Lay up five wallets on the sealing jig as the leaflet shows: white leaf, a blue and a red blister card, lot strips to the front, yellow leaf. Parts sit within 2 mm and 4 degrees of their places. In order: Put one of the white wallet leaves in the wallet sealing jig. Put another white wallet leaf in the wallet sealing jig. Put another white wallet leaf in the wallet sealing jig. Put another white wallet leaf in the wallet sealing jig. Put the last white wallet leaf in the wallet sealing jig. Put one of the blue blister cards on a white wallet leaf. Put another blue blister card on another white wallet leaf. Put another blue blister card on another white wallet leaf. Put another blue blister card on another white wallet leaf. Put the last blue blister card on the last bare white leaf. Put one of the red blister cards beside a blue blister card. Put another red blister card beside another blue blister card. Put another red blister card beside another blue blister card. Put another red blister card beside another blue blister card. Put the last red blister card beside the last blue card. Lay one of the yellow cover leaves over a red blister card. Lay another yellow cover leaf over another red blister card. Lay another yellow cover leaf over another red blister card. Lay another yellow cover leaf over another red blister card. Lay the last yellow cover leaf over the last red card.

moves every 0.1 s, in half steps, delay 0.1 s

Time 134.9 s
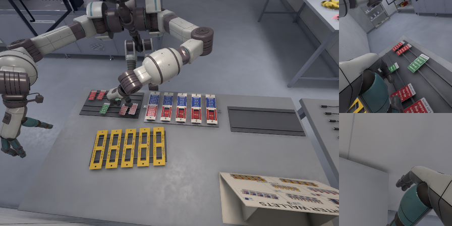C555 R349647321500600500457500410119t521486652i530630654m506630655e297620438 L424671385501600501598499480020t524470633i525413635m509446593e536614445

hold
hold
L497524500
L497550500
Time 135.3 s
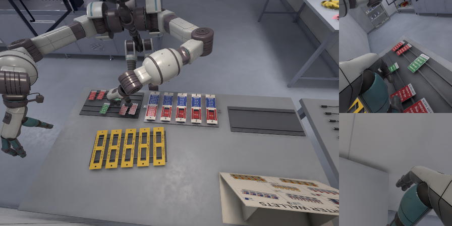C555 R349647321500600500457500410119t521486652i530630654m506630655e297620438 L424671385500600500598500480020t524470633i525413635m509446593e536615445

L499564502e500528497
L500552500
L499528502
hold
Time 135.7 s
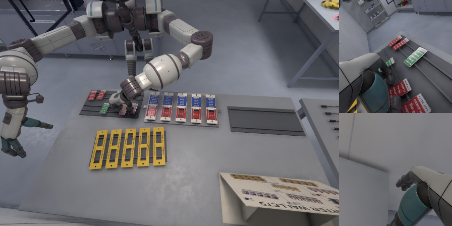C555 R349647321500600500457500410119t521486652i530630654m506630655e297619439 L423681385500600500598500480020t524470633i525413635m509446593e536619444

L500502500
Lt500498500i500502500
Lt500495500i500505500
hold
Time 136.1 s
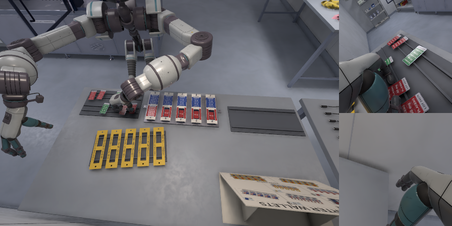C555 R349647321500600500457500410119t521486652i530630654m506630655e297619439 L423682385501600500598500480020t524470633i525414635m509446593e536620444

Li500504500
Lt500501500i500501499
Lt501499499i501503498m500500496
hold
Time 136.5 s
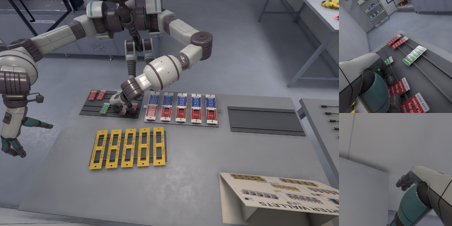C555 R349647321500600500457500410119t521486652i530630654m506630655e297619439 L423682385500600500598500480016t524467633i526417636m509446593e536620444

Lt500497499i500504499m500500496
Li500503500m500500496
Lm500500496
Lm500500496
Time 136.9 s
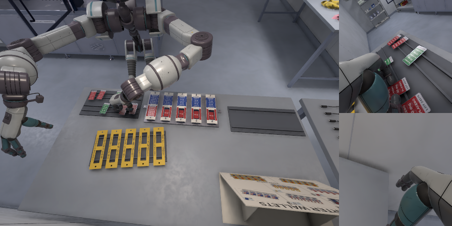C555 R349647321500600500457500410119t521486652i530630654m506630655e297619439 L423682385500600500598500480015t524467633i526418635m509446588e536620444

Lm500500496
L500492500
L500472500m500499497
L515446497499498502500e509472508
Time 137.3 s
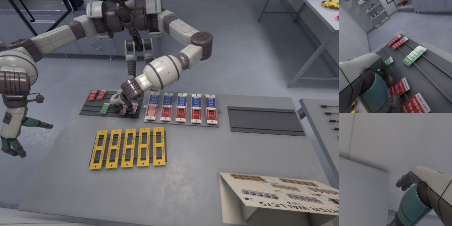C555 R349647321500600500457500410119t521486652i530630654m506630655e297619439 L423682385500600500598500480014t524466633i526418635m509445583e536620444

L541428495e527466520
L577434492500494500500e547474534
L608460490500494500500e562490547
L631482485500492500500e572498558
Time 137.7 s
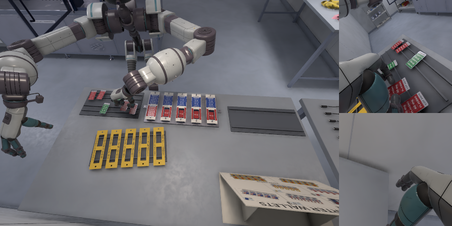C555 R349647321500600500457500410119t521486652i530630654m506630655e297621438 L431670385500600499598500481015t524466633i526418635m509444581e541615448

L638500486498492499500e570506559
L635504486498492499500e564512557
L634502485498492499500e557512553
L632502483498492499500e553508555
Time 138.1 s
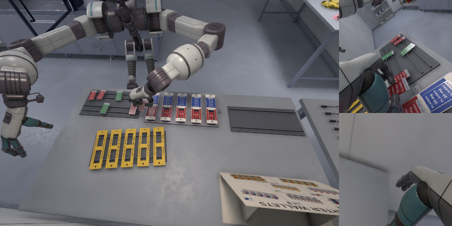C555 R349647321500600500457500410119t521486652i530630654m506630655e297620439 L457668382500600498599500487015t524466633i526418635m509444581e555616460

L631510485498492499500e545510549
L608524490e533516536
L572544493501496498500e522524524
L534542494e509514511
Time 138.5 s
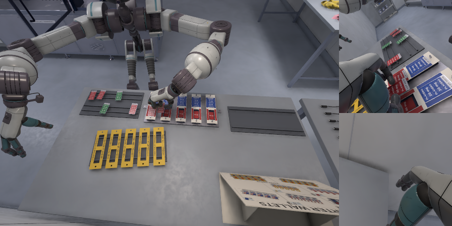C555 R349647321500600500457500410119t521486652i530630654m506630655e297620438 L483670379499600497600500492015t524466633i526418635m509444581e565619470

L510526498e502506501
hold
L499500502
hold
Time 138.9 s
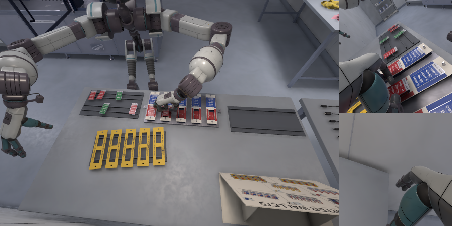C555 R349647321500600500457500410119t521486652i530630654m506630655e297620438 L487676378500600497600500493015t524466633i526418635m509444581e566621471

hold
L500500500
L500502500
L500506503503502503500
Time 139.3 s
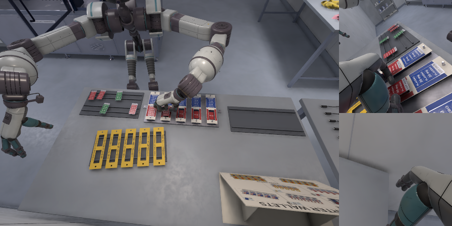C555 R349647321500600500457500410119t521486652i530630654m506630655e297620438 L487676378500600497600500493015t524466633i526418635m509444581e566621471

L500512503506502502500
L502514501
L500512500
L500508500
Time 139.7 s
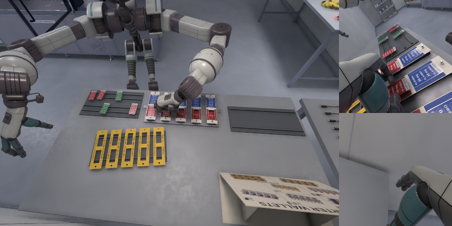C555 R349647321500600500457500410119t521486652i530630654m506630655e297620438 L487678379499600500600501492015t524466633i526418635m509444581e566622470

L499504502t500499500i500502500
Lt499500500i500501500
Lt500501500i500499500
hold
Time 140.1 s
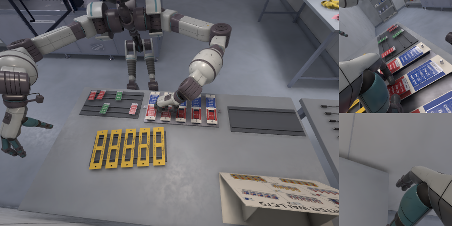C555 R349647321500600500457500410119t521486652i530630654m506630655e297620438 L487679379499600500600501492015t524467633i526418636m509444581e566623470

Lt501502500i500498500
Li500498500
Lt500504500i499495500
hold
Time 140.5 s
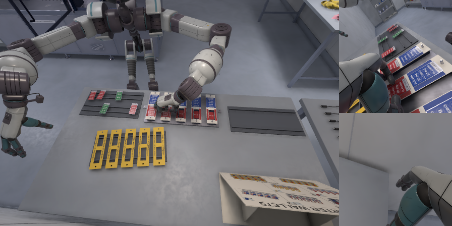C555 R349647321500600500457500410119t521486652i530630654m506630655e297620438 L487679379499600500600501492018t524469633i526416635m509444581e566623470

Lm500500501
hold
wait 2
L494474500
L480450502
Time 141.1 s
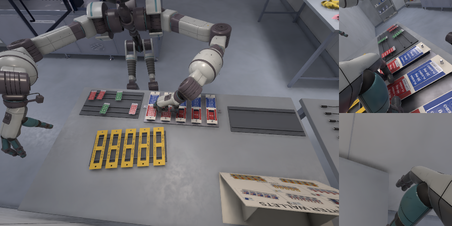C555 R349647321500600500457500410119t521486652i530630654m506630655e297620438 L487679379499600500600501492023t524472633i525412635m509444582e566623470

L438442508500502500500m500501504e483470483
L398456516500506500500m500501506e469472466
L368474520500508500500m500500507e456478453
L360492520501508498500m500500506e449488446
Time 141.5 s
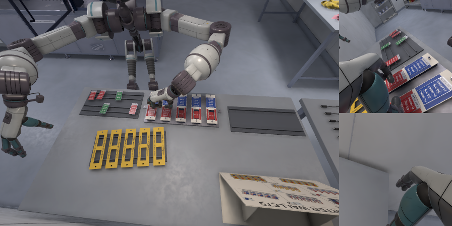C555 R349646321500600500457500410119t521486652i530630654m506630655e297620438 L476669381499600500600501490022t524472633i525412635m509445585e562618467

L358500519500508500500m500500505e443488444
L364504521500506500500e443488449
L388510518e451492459
L417516514499502502500e462500468
